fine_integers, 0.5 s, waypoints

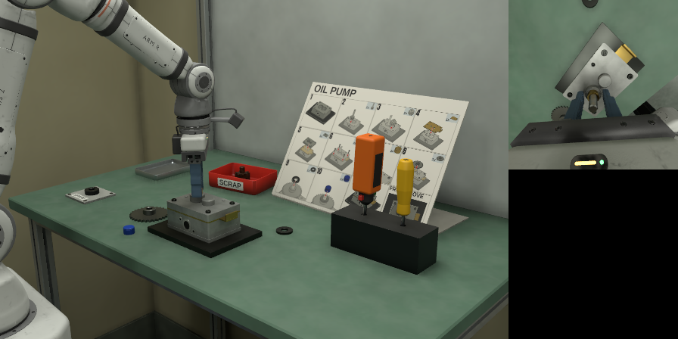R 509 11 98, 1 0 -100, -65 -76 -1, 34. Camera -182 -963 491, 63 72 -29, 75 -66 -2
50917,1095,9819,-29441,10844,-62,3444

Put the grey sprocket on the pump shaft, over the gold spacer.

50788,2042,15176,-29433,10840,-85,3444
